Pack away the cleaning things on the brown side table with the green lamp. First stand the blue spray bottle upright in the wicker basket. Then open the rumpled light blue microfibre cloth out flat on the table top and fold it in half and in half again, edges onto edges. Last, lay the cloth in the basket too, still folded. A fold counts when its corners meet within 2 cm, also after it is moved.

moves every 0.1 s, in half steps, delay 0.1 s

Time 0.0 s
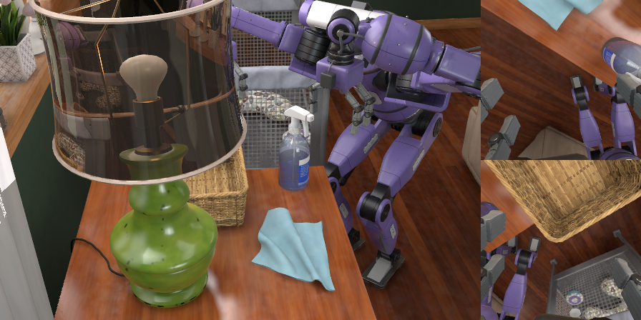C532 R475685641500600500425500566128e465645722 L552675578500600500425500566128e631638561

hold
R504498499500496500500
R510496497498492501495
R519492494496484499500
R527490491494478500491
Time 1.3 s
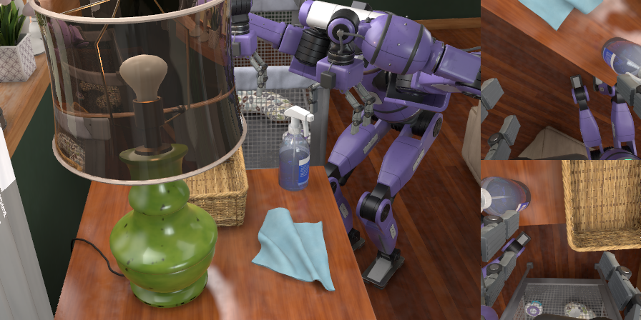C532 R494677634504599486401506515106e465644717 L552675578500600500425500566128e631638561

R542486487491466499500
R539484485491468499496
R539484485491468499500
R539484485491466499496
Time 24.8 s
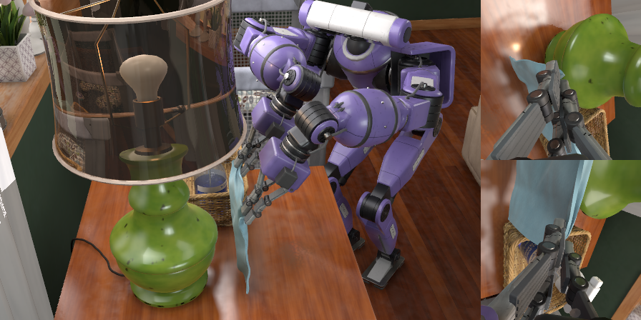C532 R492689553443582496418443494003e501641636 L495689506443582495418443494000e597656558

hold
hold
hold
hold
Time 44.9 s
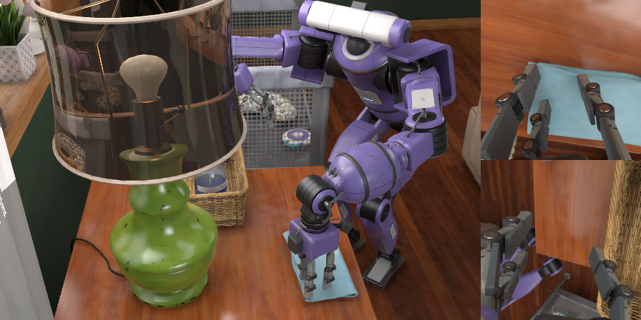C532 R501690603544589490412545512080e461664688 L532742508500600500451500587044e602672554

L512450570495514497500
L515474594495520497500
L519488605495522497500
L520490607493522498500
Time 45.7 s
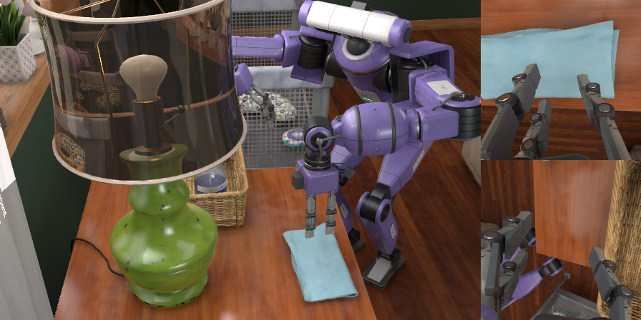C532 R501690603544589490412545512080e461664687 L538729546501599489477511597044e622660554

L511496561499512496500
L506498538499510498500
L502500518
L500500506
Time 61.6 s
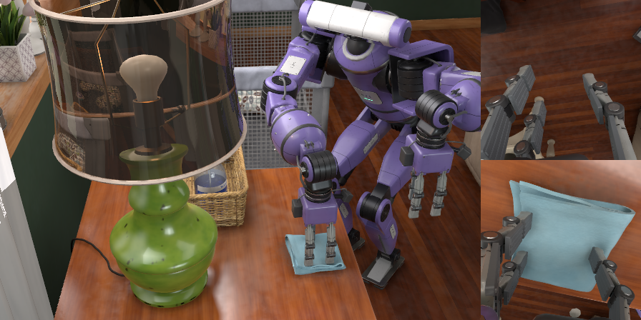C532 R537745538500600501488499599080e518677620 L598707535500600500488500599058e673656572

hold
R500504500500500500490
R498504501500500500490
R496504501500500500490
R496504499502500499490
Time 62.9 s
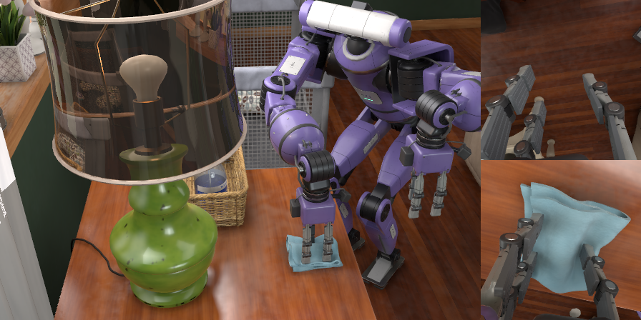C532 R536745538501600500488500599051e517677620 L598707535500600500488500599058e673656572

R494508500502500499490
R494508502501500502490
R494508502501500502490
R496506499502500499490
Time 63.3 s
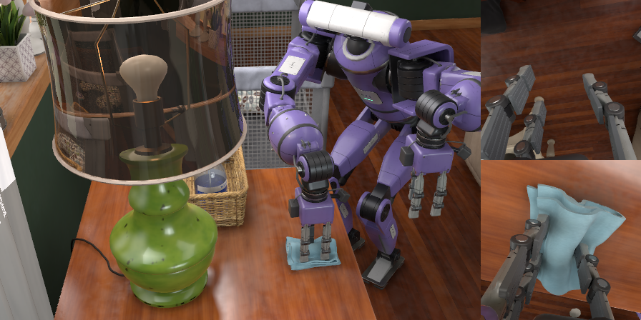C532 R536745538501600500487500599040e517677620 L598707535500600500488500599058e673656572

R496506499502502499490
R496508501503502501490
R499508503501500502490
R499506503500500500490
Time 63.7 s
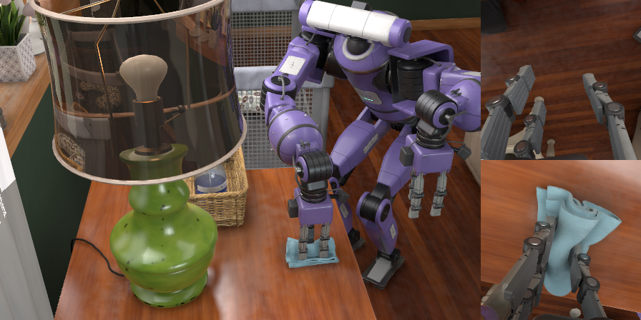C532 R535745538501600500488500599021e518677620 L598707535500600500488500599058e673656572

hold
hold
hold
R499488504
R496470508
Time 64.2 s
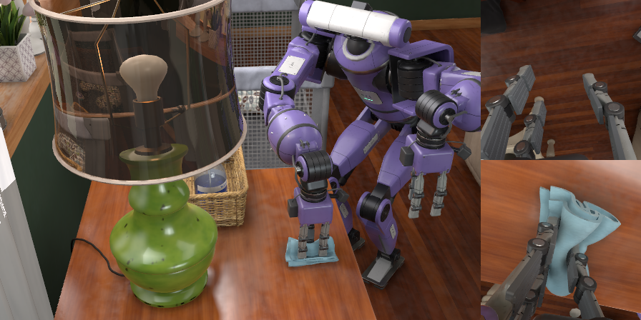C532 R535744538501600500488500599017e516676621 L598707535500600500488500599058e673656572

R494446513
R493424519
R490410526
R486406534e465442522
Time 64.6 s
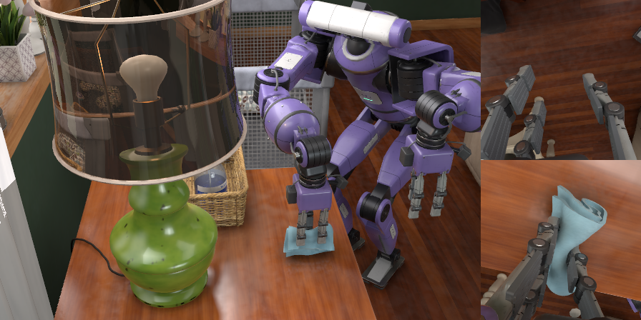C532 R534734541501600500488500599017e512671622 L598707535500600501488499599059e673656572

R480412548503500501500e454442534
R475424565e439450547
R468442577
R465456587
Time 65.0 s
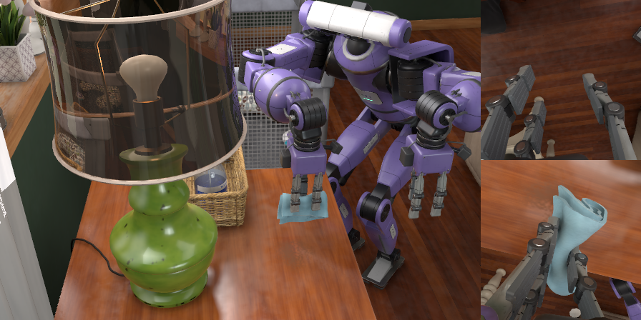C532 R530714551499600500488500599017e501659630 L598707535500600501488499599058e673656572

R465470593
R462478596504502499500
R460482597e435484580
R462482596
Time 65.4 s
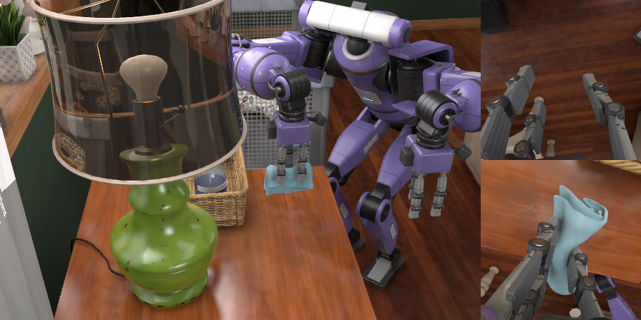C532 R522707571499600500488500599017e484655646 L598707535500600501488499599058e673656572

R462482598
R462484598502502499500
R457486594
R449484590e463492594
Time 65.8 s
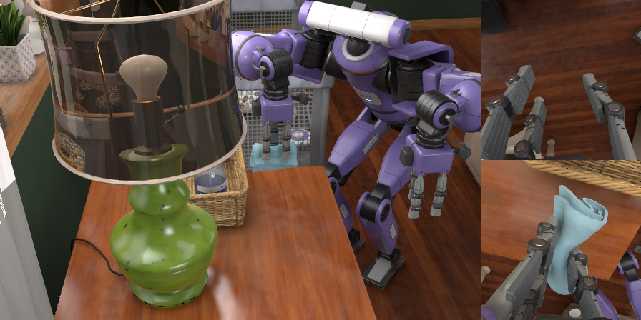C532 R513703593499600500489500599017e471652665 L598707535500600501488499599058e673656572

R439486585e468494596
R430490575502502499500e474502590
R416494560e481506579
R408496546e486508574
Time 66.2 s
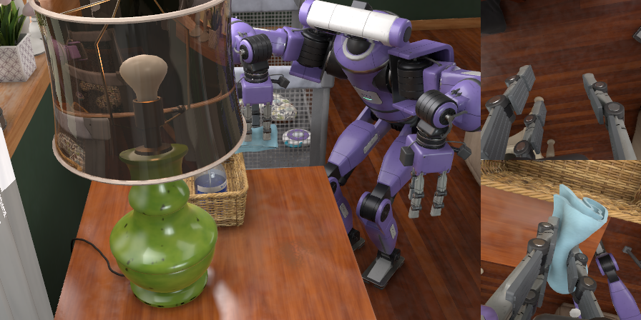C532 R500699612500600500490500600017e464652687 L598707535500600501488499599058e673656572

R401498532502502499500e490510556
R397502520e494510540
R397504512e497506528
R400508509501502502500
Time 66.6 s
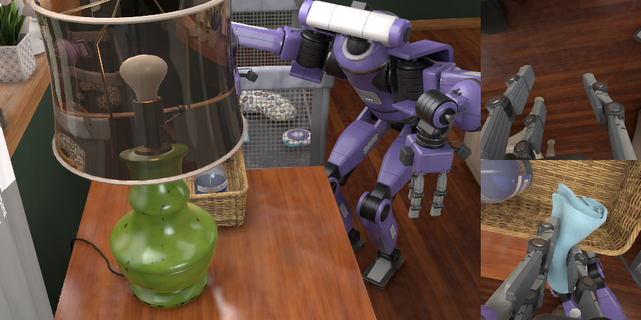C532 R478699619501600501491500600017e461654700 L598706535500600500488500599058e673656572

R418524507
R445540505
R472540503
R492532501
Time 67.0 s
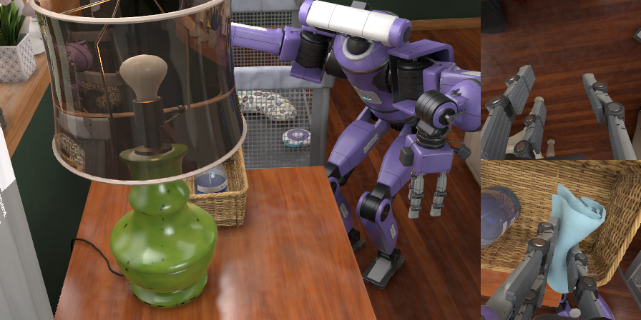C532 R460705621501600501491499600017e460657704 L598707535500600500488499599059e673656572

R500518500
hold
hold
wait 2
R502514499
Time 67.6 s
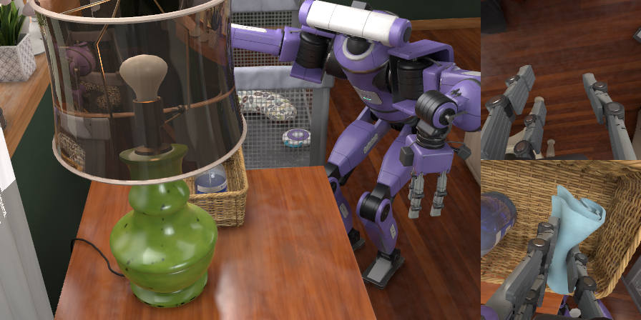C532 R459708621500600501492499600017e460658704 L598707535500600500488499599059e673656572

R502532499
R500550500
R498564501
R499576503e497516503
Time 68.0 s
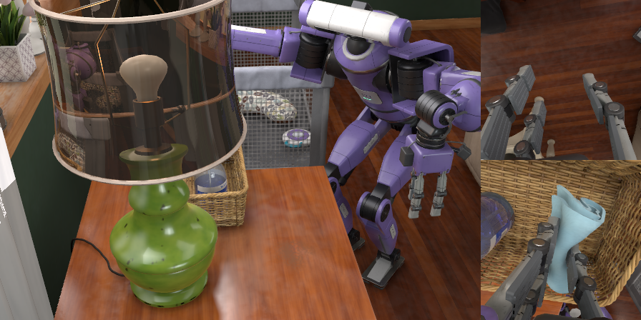C532 R459715621500600501491499600017e459660704 L598707535500600500488499599059e673656572

R501580502
R500570500
R500558500
R500546500
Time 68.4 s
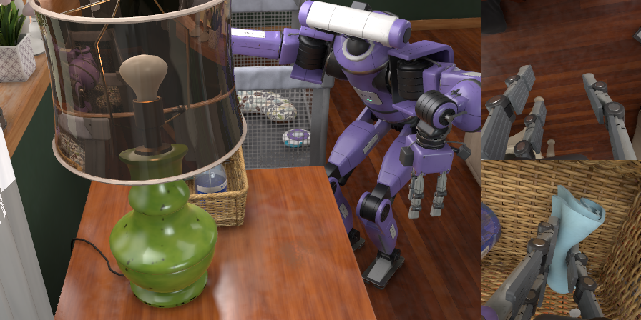C532 R459732621500600501491499600017e459665705 L598707535500600500488500599059e673656572

R501538502
R500532500
R500526500
R500514500
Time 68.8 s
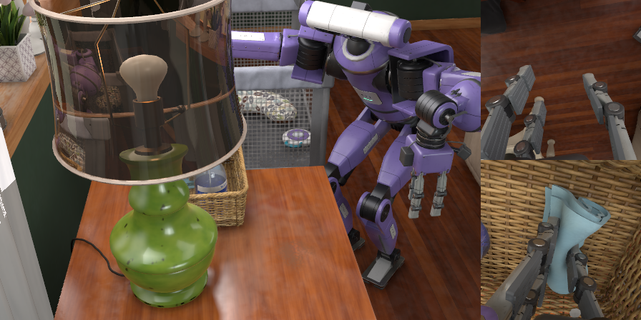C532 R459741621500600501491499600017e458669704 L598707535500600500488500599058e673656572

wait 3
R501502502502500499519
R501502502500500500540
R501502502
R501500502502500499540
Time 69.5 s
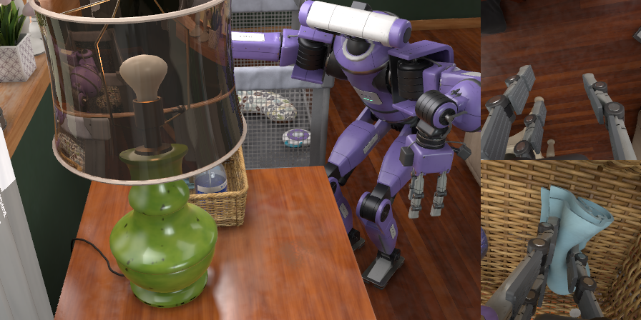C532 R459742621500600500491500600017e458669705 L598707535500600500488499599058e673656572

R500498500502500499540
R500498500500500500540
R500498500500500500530
R500498500
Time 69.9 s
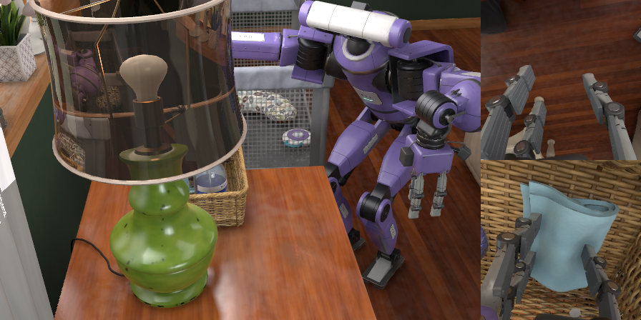C532 R459741621500600501491499600070e458669705 L598707535500600501488499599058e673656572

R500496500
R500494500
R500482500
R500466500
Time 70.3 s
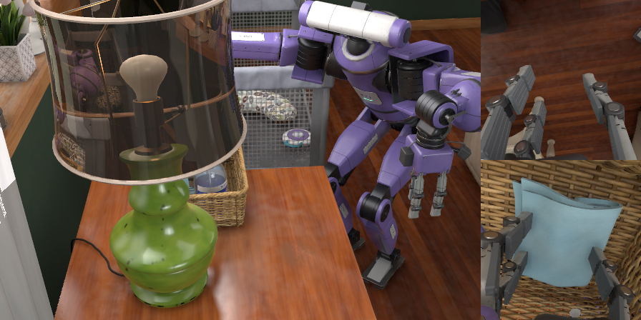C532 R459741621500600501491499600080e458669705 L598707535500600500488499599058e673656572

R500442500
R500424500e504466501
R499412498
R500404500
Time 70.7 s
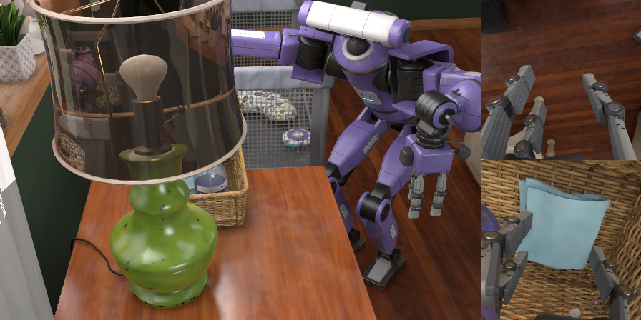C532 R459729621500600500491500600080e459664705 L598707535500600500488499599058e673656572

R499402509
R498404520
R496422545
R493442571
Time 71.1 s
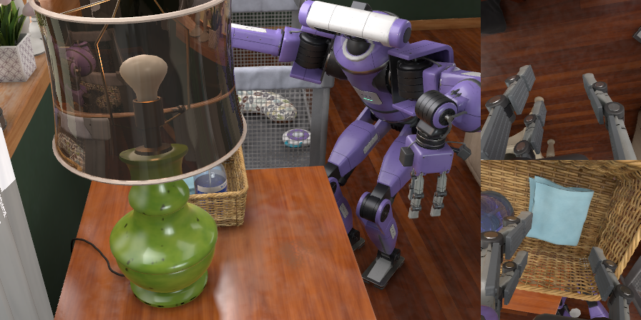C532 R459707623500600500491500600080e460658707 L598707535500600501488499599058e673656572

R493462578
R495474569
R495484550
R498490532
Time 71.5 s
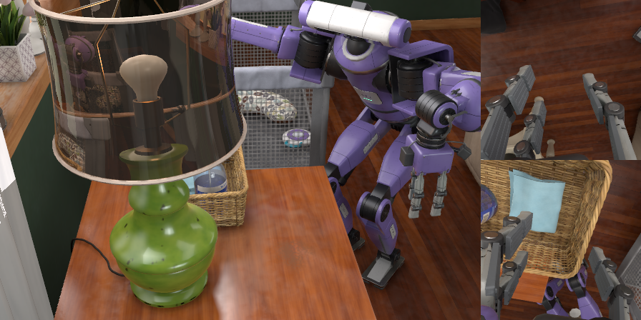C532 R458697640500600500491500600080e462655723 L598707535500600501488499599058e673656572

R499496517
hold
hold
hold
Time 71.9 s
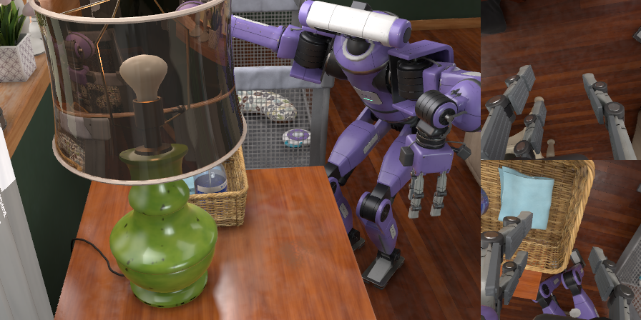C532 R457696644500600500491500600080e463655725 L598707535500600501488499599059e673656572

hold
R500500500500500500540
R500500500500500500540
R500500500500500500540
R500500500500500500540
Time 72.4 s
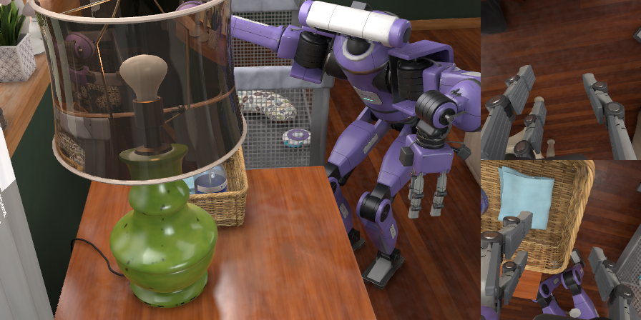C532 R457696643500600501491499600082e463655725 L598707535500600500488499599059e673656572

R500500500500500500532
hold
hold
hold
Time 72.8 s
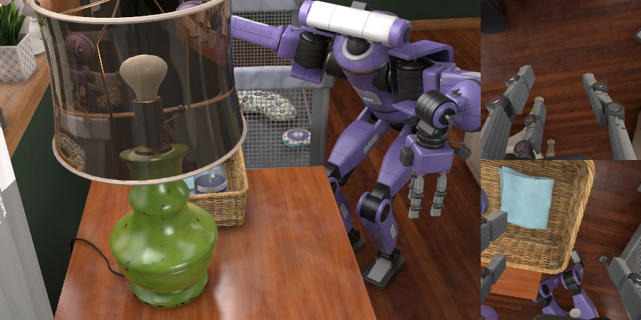C532 R457696643500600501491499600128e463655725 L598707535500600500488499599059e673656572

hold
hold
hold
hold
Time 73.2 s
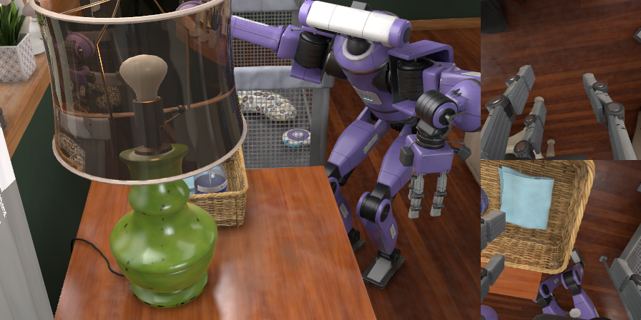C532 R457696643500600501491499600128e463655725 L598707535500600500488499599059e673656572

hold
hold
hold
hold
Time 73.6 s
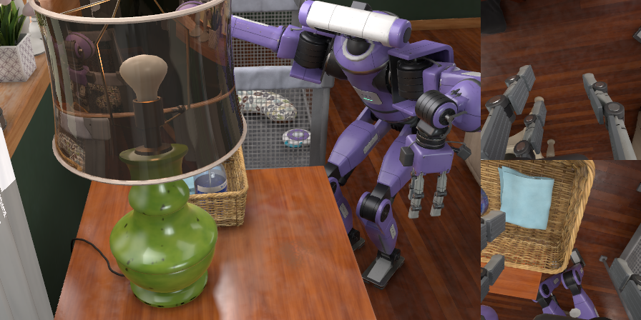C532 R457696643500600501491499600128e463655725 L598707535500600500488499599059e673656572

done
